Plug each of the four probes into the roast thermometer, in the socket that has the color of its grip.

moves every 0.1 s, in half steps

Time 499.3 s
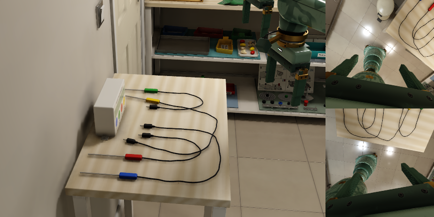C532 R571625569500600500470500595110e623570619 L573631481500600500470500595110e615580423

hold
B501500501
B504499503
L500500500 B509498505
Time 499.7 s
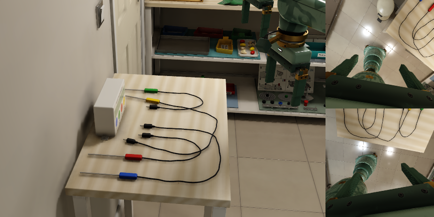C532 R570625568500600500470500595110e622570619 L573631481500600500469500595110e615580423

R497500499 B513497507
B517497510
B520496512
B523496514
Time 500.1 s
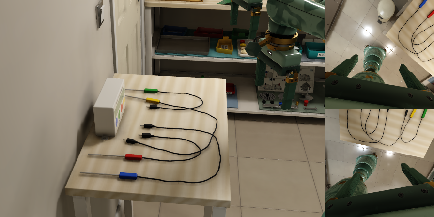C532 R560625564500600500467500594110e612570617 L565631477500600500466500594110e610580420

B526495515
B528495516
B529495517
B529495518
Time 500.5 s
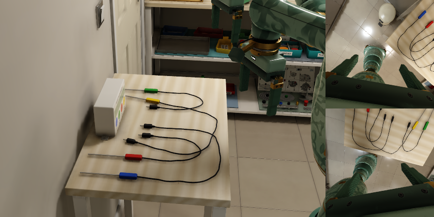C532 R545625557500600500462500593110e595570612 L554631470500600500462500592110e603580416

B529494518
B528495517
B526495516
B524495514
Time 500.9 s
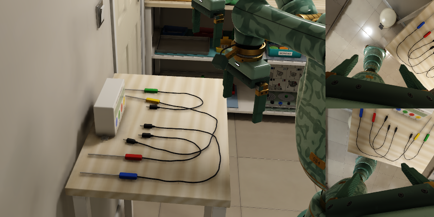C532 R530625548500600500457500590110e577570606 L544631462500600500457500590110e595580411

B522496513
B519497511
B515497509
B510498506
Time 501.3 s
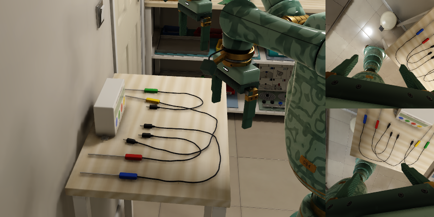C532 R521625543500600500455500589110e566570602 L538631457500600500454500589110e590580407

B506499504
hold
hold
hold
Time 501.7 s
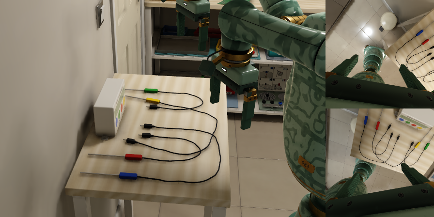C532 R521625542500600500454500589110e563570601 L538631457500600500454500589110e589580406

hold
hold
R491518504499508503485
R482540510499516506470
R471564515499518506500
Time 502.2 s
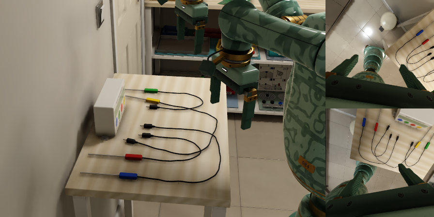C532 R519629543498600499459500591081e562572602 L538631457500600500454500589110e589580406

R465580519499518506483
R460586520499518506500e469552518
R460588520499520506485e468554517
R460590520500520507500e470554516
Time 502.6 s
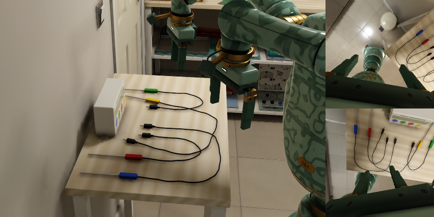C532 R510647547495600499473499596049e556582606 L538631457500600500454500589110e590581406

R460590520498518508485
R462590518498518508500
R462590518500518507494
R462590518500520507500
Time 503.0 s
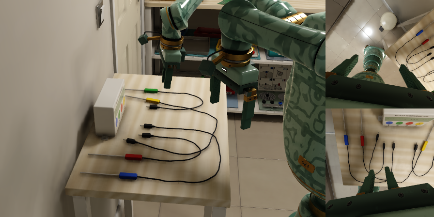C532 R502667551490600500486499599028e550593607 L538631457500600500454500589110e589580406

R462590518497520507500e474548498
R463590517497518507500e474542493
R462590516498518508500e471532486
R466586513500518507500e465524477
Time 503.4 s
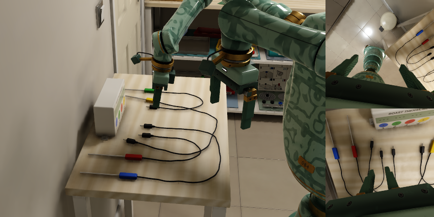C532 R494687555486599501501500600028e543601605 L538631457500600500454500589110e590581406

R471576510499518506500
R478560507499512506500
R486546505
R494524502
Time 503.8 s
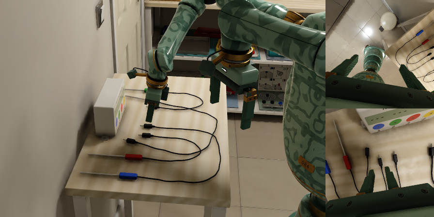C532 R489701557483599502510500600028e537603600 L538631457500600500454500589110e589580406

hold
hold
hold
hold
hold
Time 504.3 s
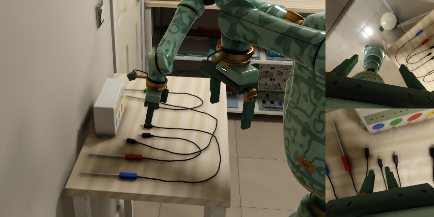C532 R489702557483599502510500600028e537604600 L538631457500600500454500589110e589580406

R498516501
R496536501
R494550502500502500500
R494552502
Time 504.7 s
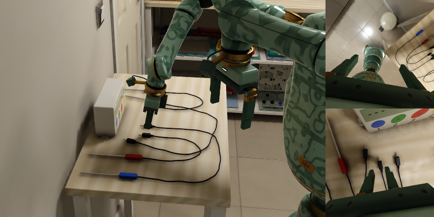C532 R488709558483599502510500599028e533606596 L538631457500600500454500589110e589580406

R494548502
R496538501
R498530501e484508480
R498520501e487502480
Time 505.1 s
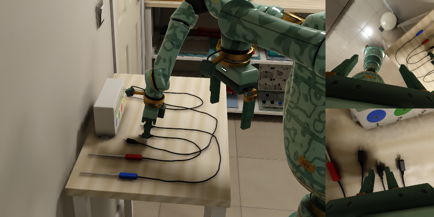C532 R487718558483599502511500599028e529609591 L538631457500600500454500589110e589580406

R498510501e492500488
Re498500497
hold
R502500499498500501472
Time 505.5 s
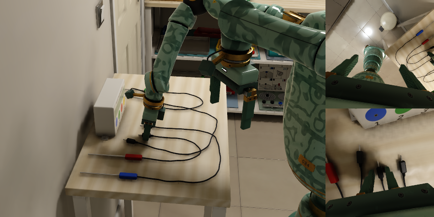C532 R487719558483599502511500599028e528608589 L538631457500600500454500589110e589580406

hold
R500498500500500500500
hold
hold
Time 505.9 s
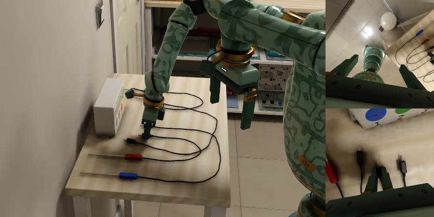C532 R487719558483598502511500599012e528609589 L538631457500600500454500589110e589580406

hold
hold
hold
R503498501
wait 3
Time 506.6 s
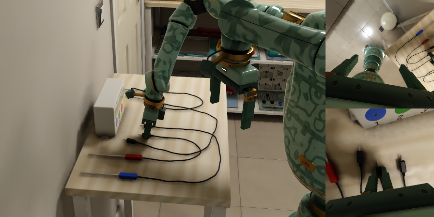C532 R487719558483598502511500599012e528608590 L538631457500600500454500589110e589580406

R497476507
R495452518
R490448546
R484458573
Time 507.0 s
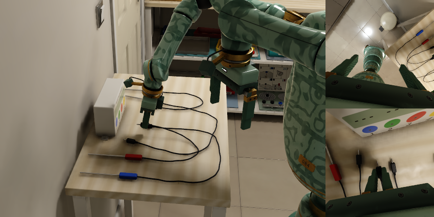C532 R485711565483598501511501599012e533606596 L538631457500600500454500589110e589580406

R478476589
R473492593
R465502584
R460504570
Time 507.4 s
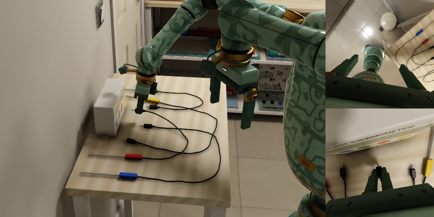C532 R479709583483599501511501599012e541610605 L538631457500600500454500589110e589580406

R459506547
R464506525
R478504507
R494500502
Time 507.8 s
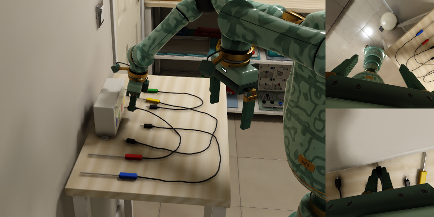C532 R473711588483599502511500599012e537611602 L538631457500600500454500589110e589580406

hold
hold
hold
R496500501
